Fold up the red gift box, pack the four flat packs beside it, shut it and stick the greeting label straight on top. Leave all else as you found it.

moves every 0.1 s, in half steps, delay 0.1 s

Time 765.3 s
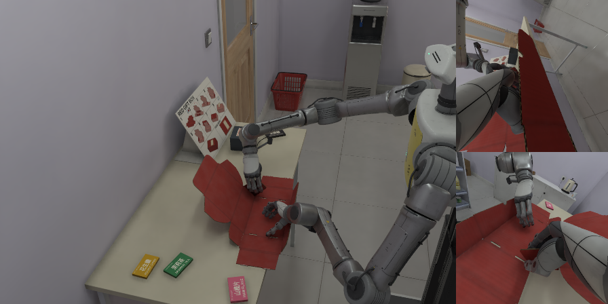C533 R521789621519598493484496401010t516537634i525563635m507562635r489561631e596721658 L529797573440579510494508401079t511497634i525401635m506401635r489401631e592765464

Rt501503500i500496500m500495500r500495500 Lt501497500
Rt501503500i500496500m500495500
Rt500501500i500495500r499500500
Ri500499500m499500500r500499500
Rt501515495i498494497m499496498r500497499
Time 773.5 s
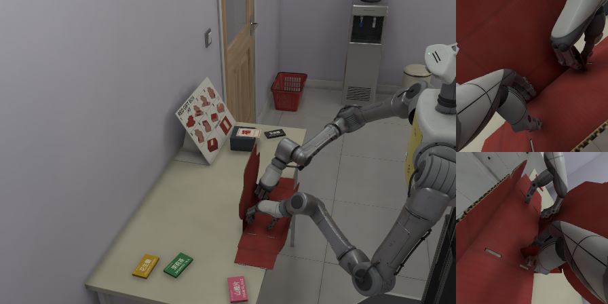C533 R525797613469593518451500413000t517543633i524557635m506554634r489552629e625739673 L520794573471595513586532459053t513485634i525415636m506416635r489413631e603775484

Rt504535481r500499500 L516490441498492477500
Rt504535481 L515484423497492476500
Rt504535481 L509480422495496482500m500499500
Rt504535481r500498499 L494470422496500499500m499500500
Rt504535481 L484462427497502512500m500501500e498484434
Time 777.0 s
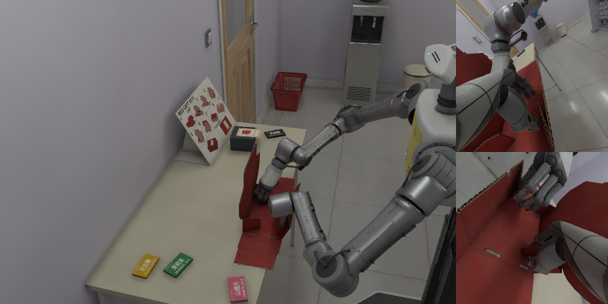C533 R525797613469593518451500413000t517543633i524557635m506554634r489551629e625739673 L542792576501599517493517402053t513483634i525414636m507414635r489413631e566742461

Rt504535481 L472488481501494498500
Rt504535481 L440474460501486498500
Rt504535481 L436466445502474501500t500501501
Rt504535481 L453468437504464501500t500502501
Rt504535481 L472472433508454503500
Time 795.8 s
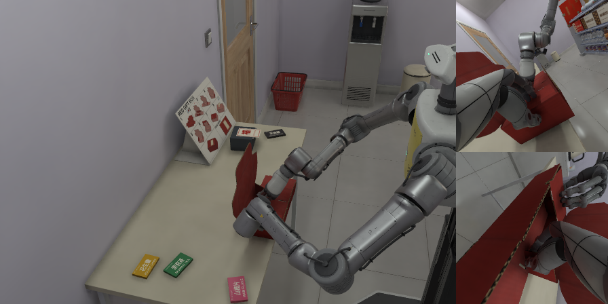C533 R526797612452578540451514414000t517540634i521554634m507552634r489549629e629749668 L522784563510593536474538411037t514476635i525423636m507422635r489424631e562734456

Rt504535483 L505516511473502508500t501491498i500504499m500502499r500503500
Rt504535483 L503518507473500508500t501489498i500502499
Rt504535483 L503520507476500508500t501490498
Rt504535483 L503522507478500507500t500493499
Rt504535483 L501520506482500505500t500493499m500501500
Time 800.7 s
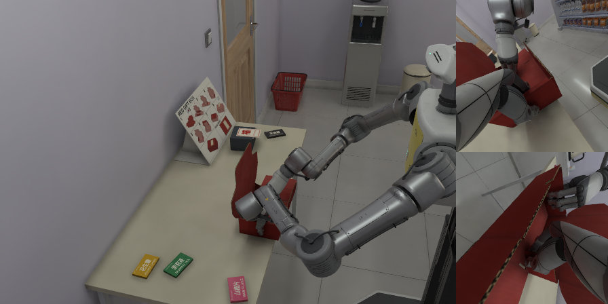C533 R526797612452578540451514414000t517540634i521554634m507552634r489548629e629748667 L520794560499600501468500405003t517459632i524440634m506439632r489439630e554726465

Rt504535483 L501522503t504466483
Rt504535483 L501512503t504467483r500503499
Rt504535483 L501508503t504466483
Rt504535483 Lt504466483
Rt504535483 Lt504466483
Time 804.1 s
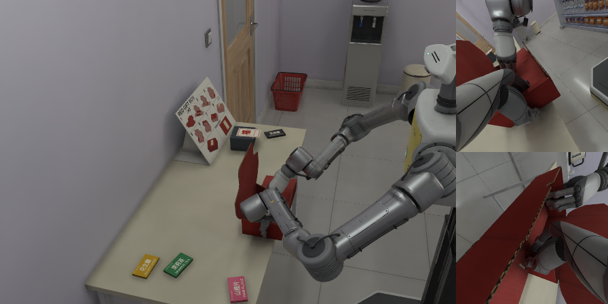C533 R528797612450578538454514412000t517540634i521554634m507552634r489548629e630748669 L523795560500600500471500404013t516463633i526434634m507434633r489434631e555727462

Rt504535483 L496496502500502500500t499503501i499498501m500498502r500498501
Rt504535483 L491494503500504500500
Rt504535483 L489494505500506500500t500501501
Rt504535483 L491488503500506500500i500499500m500499500
Rt504535483 L496464502
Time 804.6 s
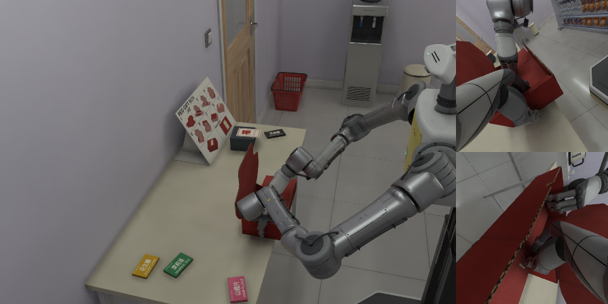C533 R528797612450578538454514412000t517540634i521554634m507552634r489548629e630748669 L521794561500600500468500405019t516467634i525432635m507432635r489431632e554726464

Rt504535483 L498438499
Rt504535483 L499416497
Rt504535483 L500418493497498501500r500499500
Rt504535483 L496450488489494502500
Rt504535483 L495490482482490505500
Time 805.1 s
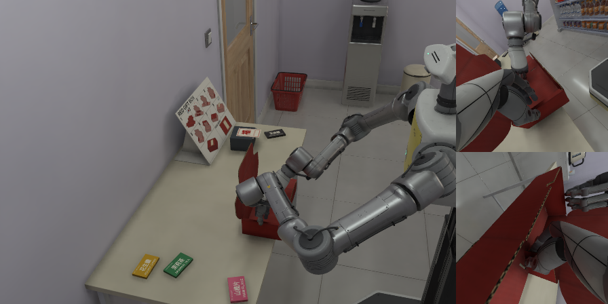C533 R528797612450578538454514412000t517540634i521554634m507552634r489548629e630748669 L520777559499600498468498405020t516467634i525432635m507431635r489431632e552718461

Rt504535483 L498512489485492504500
Rt504535483 L501518496
Rt504535483 L501518498
Rt504535483 L501520498
Rt504535483 L501526496i500498501
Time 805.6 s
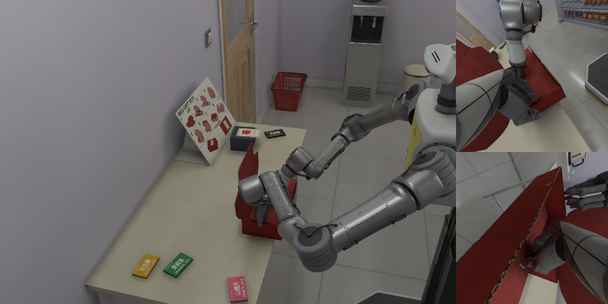C533 R528797612450578538454514412000t517540634i521554634m507552634r489548629e630748669 L520779557497599490472490404018t516467634i525433634m507432635r489430632e551717462

Rt504535483 L499528494
Rt504535483 L499528494i500495503m500498502
Rt504535483 Lm500497502
Rt504535483 Li500493504m500495503
Rt504535483 Li500491503
R504518501499500494500t503525490i500488495m499495498 Li501490503m500494502
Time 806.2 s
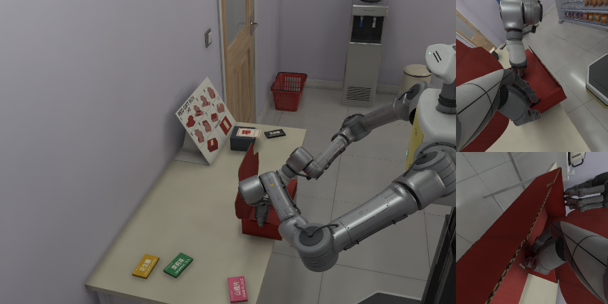C533 R528797612450578538454514412000t517540634i521554634m507552634r489548629e630748669 L520779558497600491472491404016t516467634i524437634m506434634r489430632e551717462

R504514505488500485500t501508498i500497499m500499499 Li501489503m500494502
R501510510479502477500t500499500i500501500m500501500r500501500 Li501488503m500494503
R498508513474504473500 Li501487503m500494503
R497504515474504473500t500500499i500501500m500501500r500501500 Li501487503
R498502518477502477500t500500499i500502500m500501500r500501500 Li501486503m500494503
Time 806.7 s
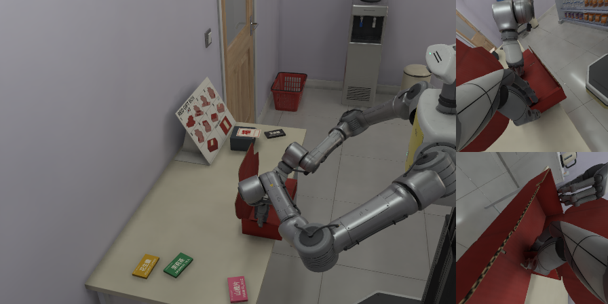C533 R528797613461588528454508411000t516537635i521555634m507553634r489549629e627742672 L520779558497600491472491404017t516467634i524435634m506433635r489430632e551717462

R497500515479500481500t500498499i500504500m500503499r500503500 Li501486503m501494503
R498498513489498488500t499495500i501510501m500510501r500513502 Li501485503
R500496507496494495500t499492500i502516501m500510500r500517501 Lm500493503
R502496504498492499500t498491500i502515501m500513501r500519500 L500528493i501484504m500493503
R502496504500492500500t499491500i502512501m500514501r500511500
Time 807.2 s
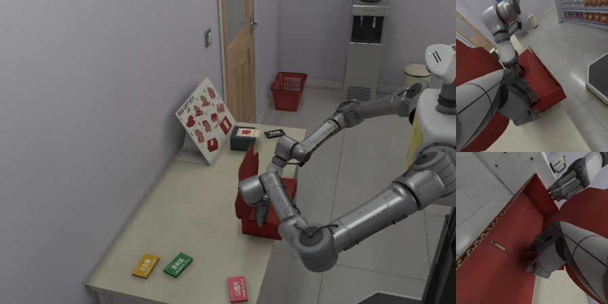C533 R529797615473595515456502410016t516532634i522565635m507562634r488563631e624734676 L520779558497600491472491404018t516467634i525434634m507432635r489430632e551717462

R501496503500492500500t499491500i502510501m500515501r500512501 Li501483504
R499490504500492500500t498490500i501510500m500513500r500511501
R501466506498488499500t499491500i501510500m500510500r500512500 Li501483503
R506438506498486499500t499495500i500505500r500507500 Li501482503m500494503
R515420503500490500500
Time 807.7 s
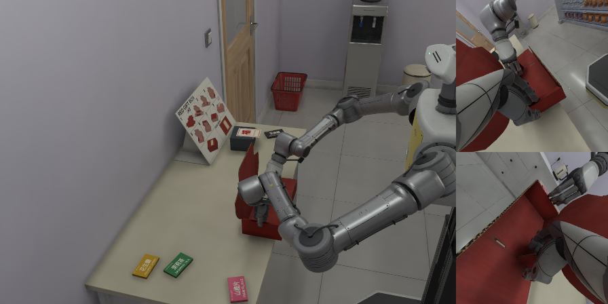C533 R529793616471595512464501407050t513517634i525584635m507583635r488583631e623729679 L520779558497600491472491404019t516467634i525433635m507431635r489430632e551717462

R526422501497500498500
R526446508489522495500 Li501481503m500495503
R527476518479540491500
R525490524475550491500
R523494527475552491500 Li501481503
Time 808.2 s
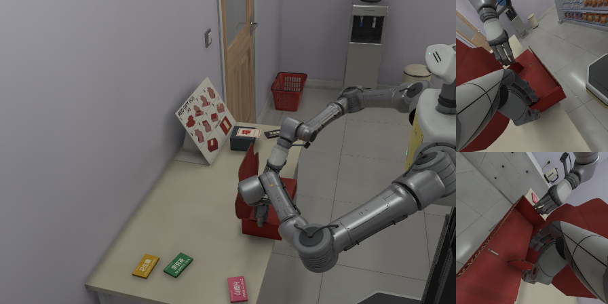C533 R535777618475596508454495411054t513515634i525586636m507586635r488587631e630723686 L520779558497600492472491404019t516467634i525433635m506430635r489430632e551717462

R523494527475552491500 Li501480503
R524494526475552491500
R523498523477552494500 Lm500496503
R522504522481552497500 Li501479503
R515514517487554501500
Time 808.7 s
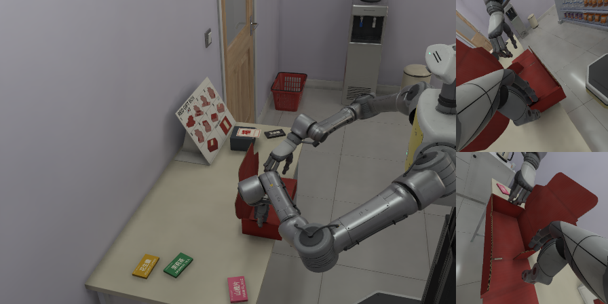C533 R542775625483598495418483445054t513515634i525586636m507586635r488587631e646734687 L520779558497600491472491404019t516467634i525433635m506430635r489430632e551717462

R508524513496556507500
R508530510500558507500
R507528507500552507500 Li501478503
R505516503501532506500 Lm500497503
hold
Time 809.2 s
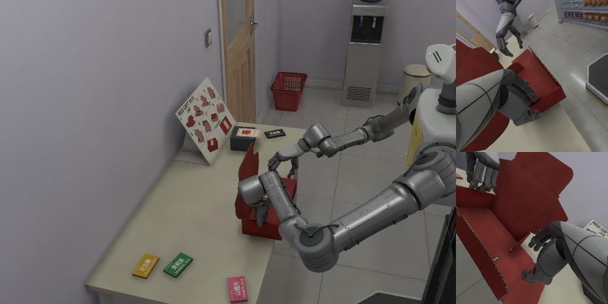C533 R545780629477597497403476492054t513515634i525586636m507586635r488587631e658756672 L520779558497600492472491404020t516467634i525433635m506430635r489430632e551717462

hold
Li501492500
R498500499 Li500514498m501487507
Li499517498m501482509
Li499513498m501479509
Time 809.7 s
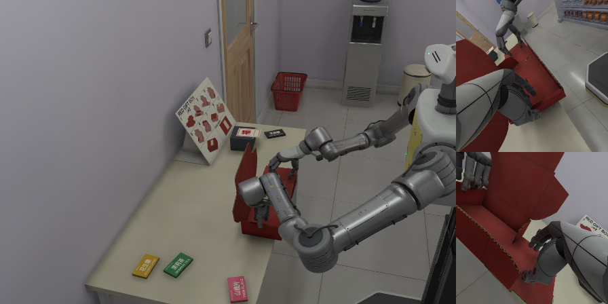C533 R545781629475597499403475497054t513515634i525586636m507586635r488587631e659758669 L520781558496599491472490404021t516467634i526418637m506442630r489430632e551718462

Lm501477510
L502514501m501475510
L502514504m501474510
L502514504m501474509
L503516502m501476509
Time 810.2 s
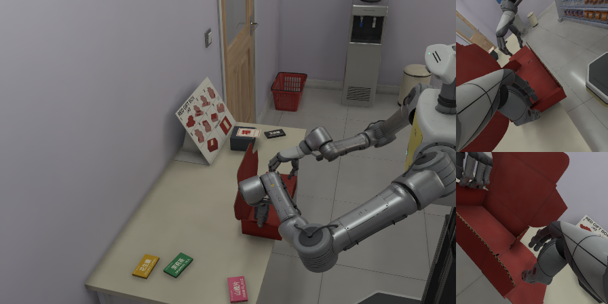C533 R546781629475597499403475497054t513515634i525586636m507586635r488587631e659758669 L520780558496599491472490404018t516467634i525431635m507435633r489430632e551718463

L504514505
L504512508m500476508
L504504508m500475508
L503488507m500501499
L502470494m500516496e493478496
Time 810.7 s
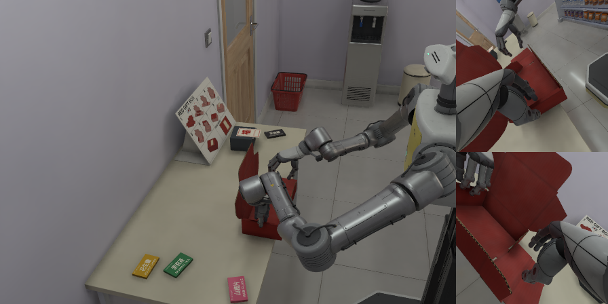C533 R545781629476597499403476497054t513515634i525586636m507586635r488587631e659758669 L520781560497599490472489404029t516467634i525431635m507412641r489430632e551718464

L500466478m500517495
L501474488503486499500m500510496
L506490513504464501500
L509500533506450499500
L513504542506444499500
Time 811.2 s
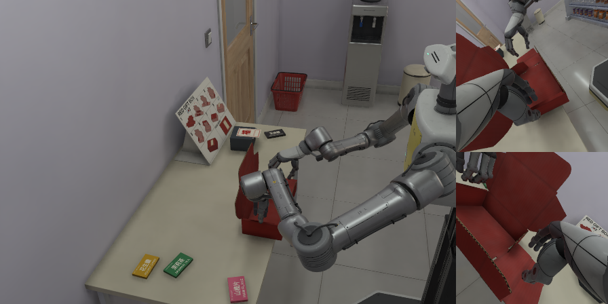C533 R545781629476597500403476497054t513515634i525586636m507586635r488587631e659758669 L520775559498600491484491402020t516467634i525431635m507431635r489430632e551715460

L513504538506440502500
L513504531506440502500
L511504524506440502500
L508506517506440502500
L507506512506440502500
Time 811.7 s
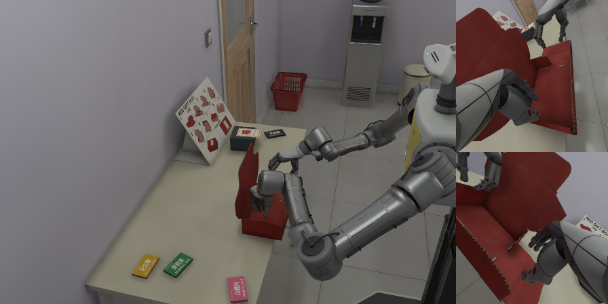C533 R545781629476597499403476497054t513515634i525586636m507586635r488587631e659758669 L523776569503600496538495408020t516467634i525431635m507431635r489430632e555727463

L507506512504440501500
L508506513503440502500
L508506513503440502500
L506504509502456501500
L503502502502478501500
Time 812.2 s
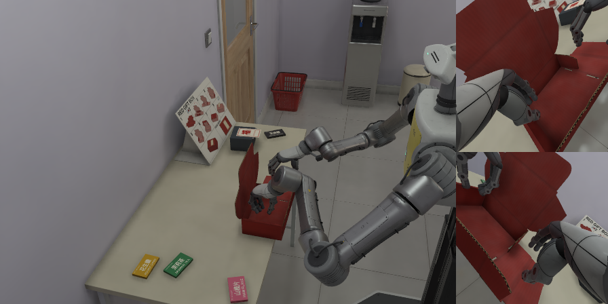C533 R545781629476597499403476497054t513515634i525586636m507586635r488587631e659758669 L524777572503600502581499441020t516467634i525431635m507431635r489430632e563743471

L503502499
hold
hold
hold
hold
L504498498
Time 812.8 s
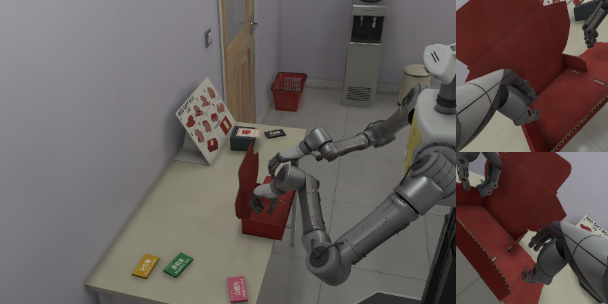C533 R545781629476597499403476497054t513515634i525586636m507586635r488587631e659758669 L525778573502600503586500450020t516467634i525431635m507431635r489430632e564745473

hold
hold
R506502499 L501504498t500501500
R525516502499498497500 L501528498t499504500i500496500m500496500r500496500
R546528507501496496500 L501554498t499507500i500493500m500493500r500493500
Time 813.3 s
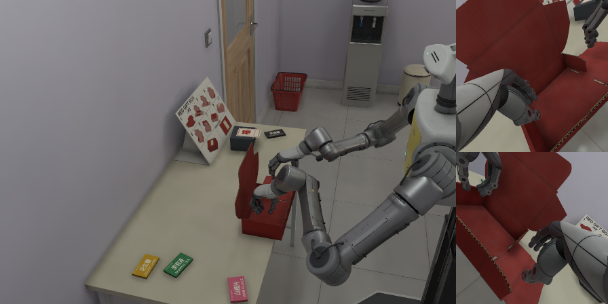C533 R546782629476597499403476497054t513515634i525586636m507586635r488587631e659758669 L525779573502600503586500449021t516468634i525431635m507431635r489430632e564745473

R550528504501490496500 L503564499t499509500i500491500m500491500r500491500
R544524498502486494500 L503564499
R534516489500482493500 L503550499
R523506479499478494500 L501536498
R514502471501478496500 L501528498500502500500
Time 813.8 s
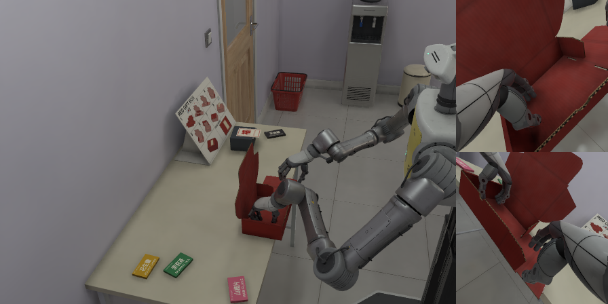C533 R557788629481598497403481485054t513515634i525586636m507586635r488587631e669755673 L525794573503600503586499449039t514477634i525422635m507421635r489421632e570751473

R504498465501480498500 L501524498
R496496456500480500500 L502522497e502502501
R488496453498478499500 L503526495
R472496469499468497500 L502528497
R461498491501458498500 Lm499499501
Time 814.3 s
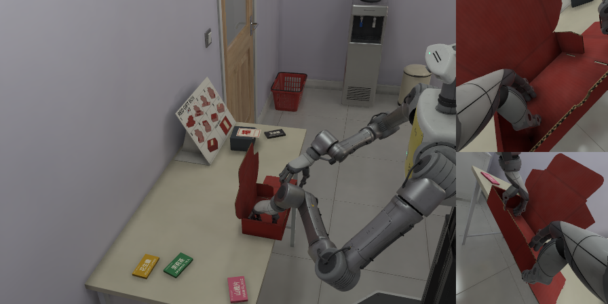C533 R557788618483598494408482465054t513515634i525586636m507586635r488587631e663752676 L525797573502600503586500449040t514477634i525421635m507422634r489420632e571752473

R460496499500452500500
R463496497497450501500 Lt500499500
R468494491497452501500 Lm500498502
R469494484498454499500 L504528493500498500500t500498500i501498501
R466494475498462499500 Li500499501
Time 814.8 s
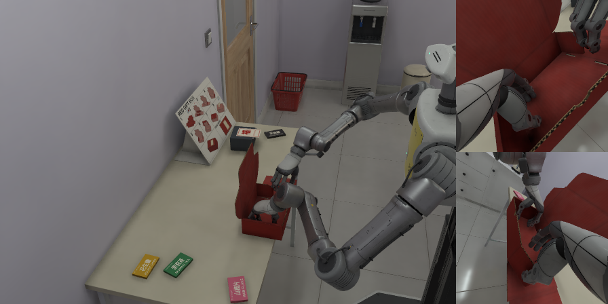C533 R548788616487598488432483429055t513514634i525586636m507586635r488587631e645733687 L524797573502600503586499448040t514479634i524423635m506423634r489420632e570752473

R460494466498472499500t500502500 Lt500494500i500501500m500500501
R463494451500482500500 Lt501490498i500504499m500501500
R471494442500488500500 Lt501490499
R489498437500490500500t501503500 Lt501491499i500503500
R506500434500490500500 Lt501489499i500504500
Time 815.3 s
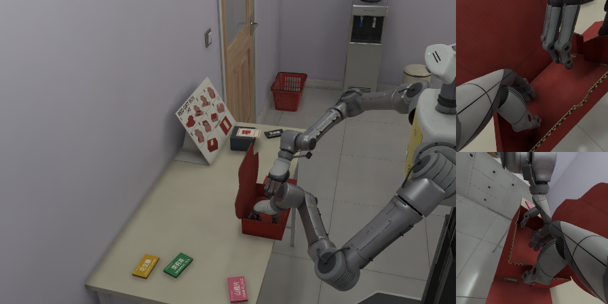C533 R540787604491598485448483416056t513514634i525586636m507586635r488587631e627726684 L524797573502600503586499449039t514479634i525425635m507423634r489420632e571752473

R518500437500490500500t501504500 Lt501489499
R527500446500492500500 Lt501490499
R521502468500494500500 Lt501491499i500501500
R507500493500498500500 Lt500493499
R483498532500506500500 Lt500494500i499500500m500501501
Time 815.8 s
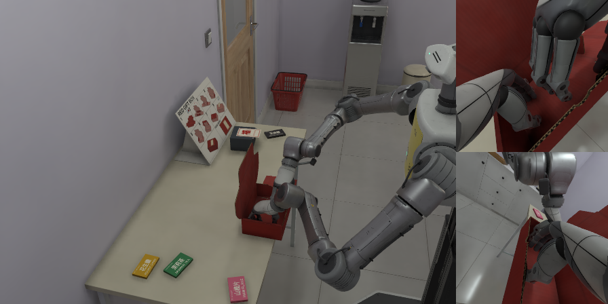C533 R544788592492599485454483413053t513517634i525586636m507586635r488587631e623730679 L525797573502600503586500449038t514478634i525425635m507422634r489420632e571752473

R470496567498514499500t500500499 Lt500494500
R484490578497528501500 Lt500494500
R506482574498540503500t500498500
R527480564496548507500 Lm500500501
R538482559493552510500 Lt500495500i501499501
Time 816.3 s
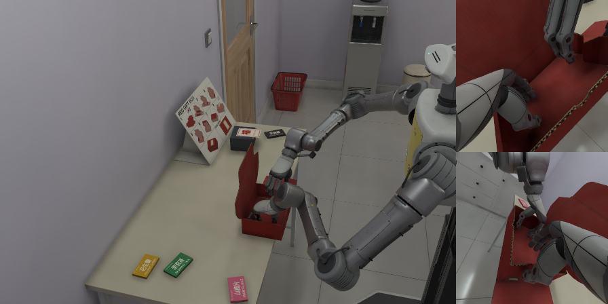C533 R542785609487598486435481426053t513517634i525586636m507586635r488587631e632729684 L524797573503600503586499449038t514478634i524425635m507423634r489420632e570752473

R542488557492556512500t500499500
R541494554492556512500 Li500499500
R537502542494550513500 L503528495t500497500i500498500m500500501
R535510526494544516500
R531518511496538517500
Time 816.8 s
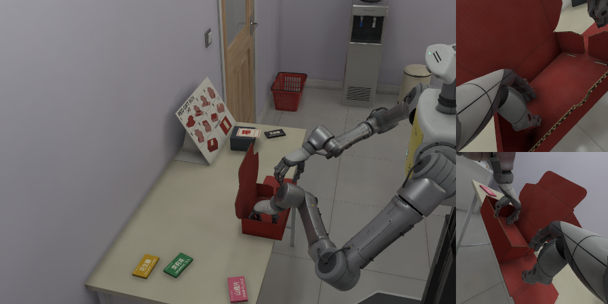C533 R552782622470595488412468466054t513515634i525586636m507586635r488587631e663747680 L525797573503600503586499449038t514478634i524425635m507422634r489420632e570752473

R528524502499532516500
R527526496499532516500
R527526496499532516500 Lt500496500
R528528497499532516500
R527526496500530514500
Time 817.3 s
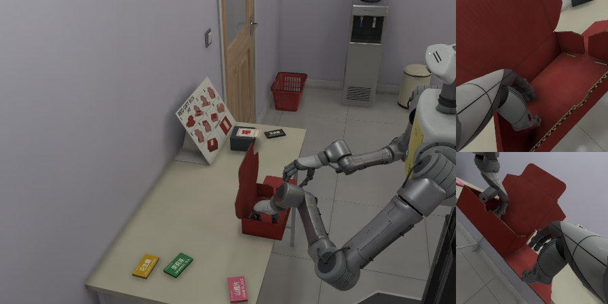C533 R559788624455589497411454494054t513515634i525586636m507586635r488587631e684768655 L525797573503600503586499449038t514478634i524425635m507422634r489420632e570752474

R517516497502520508500
R506506499
hold
hold
R490530501
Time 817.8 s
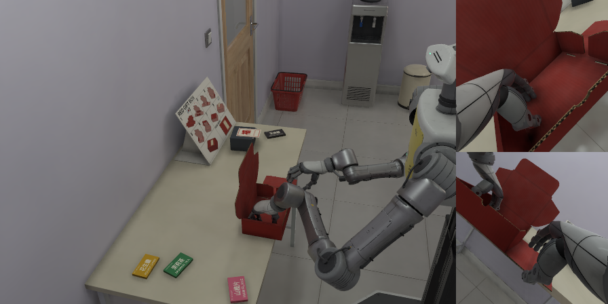C533 R562791624450587502414450504054t513515634i525586636m507586635r488587631e693775638 L525797573503600503586499449038t514478634i524425635m507422634r489420632e570752474

R479556503
R469548506
R463524509
R457506510
R457496510502500501500
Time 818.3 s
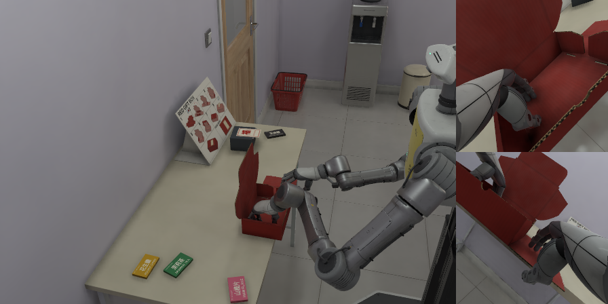C533 R555800625450587502413450504054t513515634i525586636m507586635r488587631e688777635 L525797573503600503586499449038t514478634i524425635m507422634r489420632e570752474

R470480502508500506500
R484462494517500511500
R493454488524496514500t501503500
R495456482528492516500t501505501
R496462478526486515500
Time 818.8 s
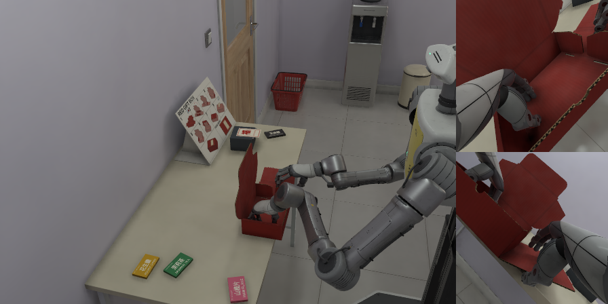C533 R549792625443581513418443495058t512512634i525586636m507586635r488587631e683778633 L524797573502600503586499449038t514477634i524424635m507422634r489420632e570752474

R495464475526482512500t501506500
R493468471524480504500t501507500
R490472464522478496500t501507500
R489478462524480489500t501506500e451472580
R489482459525484488500t501506500
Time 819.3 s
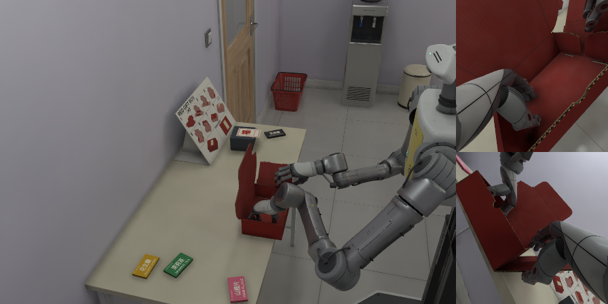C533 R547784618437575520424444468055t513515634i525586636m507586635r488587631e680776640 L524797573502600503586499449038t514477634i524424635m506423634r489420632e570752474

R488486461525492488500
R489490462521496490500
R493494471514498493500 Lt500498500
R496498485507500497500
R504504515491502503500t500502499
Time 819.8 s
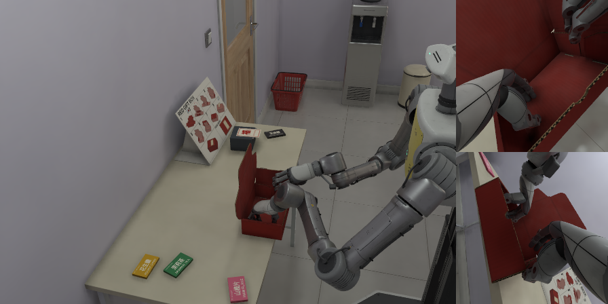C533 R545782610442575531422457455052t513517634i525586636m507586635r488587631e668773648 L524797573502600503586499449038t514477634i524424635m506423634r489420632e570752474

R511508541473502508500 Lt500497500
R516512556468508512500t500501499 Lt500496500
R519514561471516514500 Lt500496500i501500500
R533514563476520511500t500499500 Lt500496500
R550506558479520506500t500498501 Lt500496500
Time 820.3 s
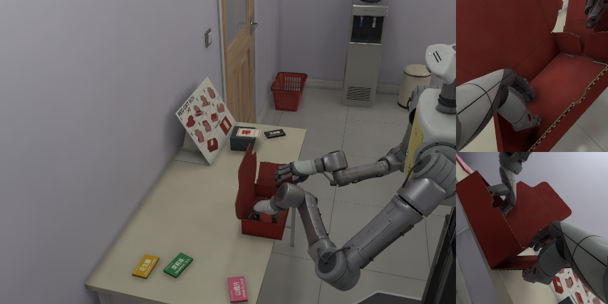C533 R549784622437575519423442472051t513519633i525586636m507586635r488587631e679774645 L524797573502600503586499449038t514477634i524424635m506423634r489420632e571752473

R572492526484518502500t499497501 Lt500496500
R582482497489514498500e579496464 Lt500496500
R555486489e550496478 Lt500496500
R519496493498504499500e517498492 Lt500496500
Re501500498
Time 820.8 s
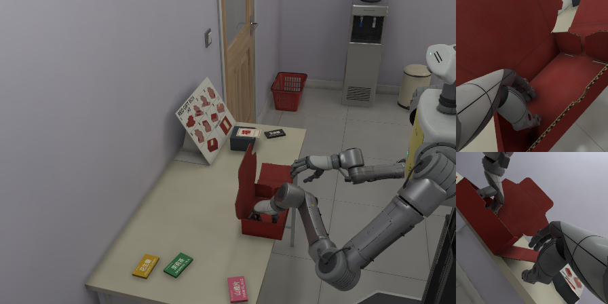C533 R565782626438577518421439488054t513516634i525586636m507586635r488587631e698774636 L525797573502600503586500449037t514476634i525423635m507422634r489420632e570752474

hold
R501498503497500498500t500499500i500502500m500502500r500501500 Lt500497500
R505488518481500492500t499495500i500505500m500505500r500505500 Lt500497500
R511478534464500486500t499492500i500508500m500509500r500508500 Lt500497500
R514472540455498482500t498490500i500510500m500510500r500510500
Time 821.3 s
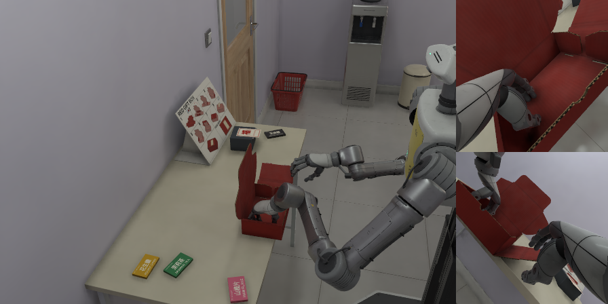C533 R566780628441580510419442494060t512513634i525589636m507589635r488590631e698773640 L525797573502600503586499449037t514477634i525424635m507422634r489420632e570752474

R513474542453498481500t498489499i500511500m500511500r500511500 Lt500497500
R511478545453502483500t498489499i500511500m500511500r500511500 Lt500497500
R507486548453506488500t498489500i500510500m500511500r500511500
R501502556453512495500
R496518560454518501500i500503500 Lt500496500
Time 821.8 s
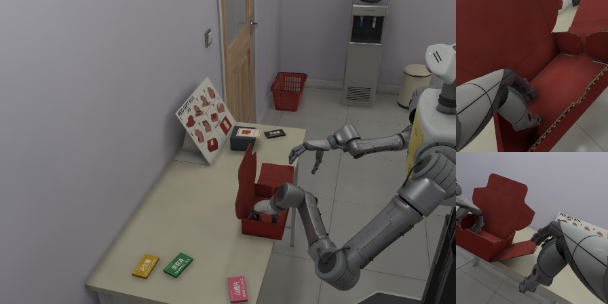C533 R569775639453584474412456519096t509495634i525607636m507607635r488607632e699759663 L524797573502600503586499449037t514477634i525424635m506423634r489420632e570752474

R493544543461518505500 Lt500496500
R491566518469516506500 Lt500496500
R486564474483514503500
R482544437496512502500
R481510427504508501500
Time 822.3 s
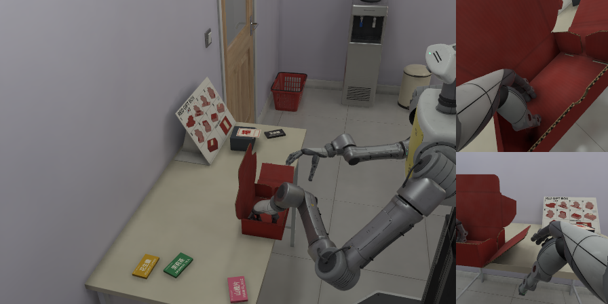C533 R566788642445572458418462543099t509493634i525609636m507609635r488609632e702765654 L524797573502600503586499449037t514477634i525424635m506423634r489420632e570752474

R483482436509504501500
R483472443512502503500
R483474443512502503500
R481478442513502502500
R477482444516502498500
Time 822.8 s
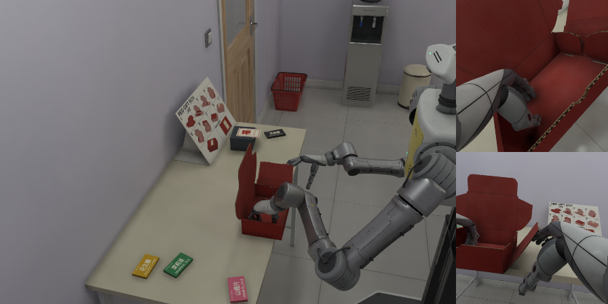C533 R561784626442574467420457542099t509494634i525609636m507609635r488609632e697775633 L524797573502600503586499449037t514477634i525424635m506423634r489420632e570752474

R467488452514504493500
R457494464513508487500i501500499e432518464
R449496468514510483500e421514481
R451496469514510483500e416508497
R456494473515508481500e418502515
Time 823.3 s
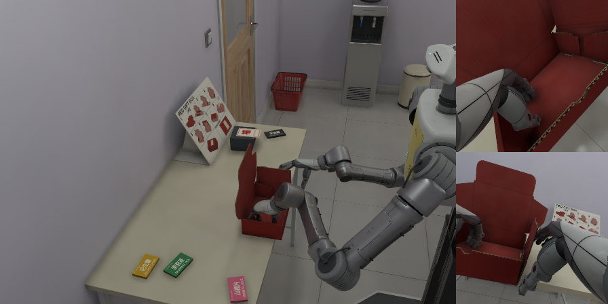C533 R551782615448583481419459542099t509494634i525608635m507609635r488609632e682781621 L524797573502600503586499449037t514477634i525424635m506423634r489420632e570752474

R462498477518504481500e422494530
R471500483522496481500e430490533
R478502486526490479500i502500501e438490528
R484506484527488477500i503500501e441490523
R485510483526488476500i504499501
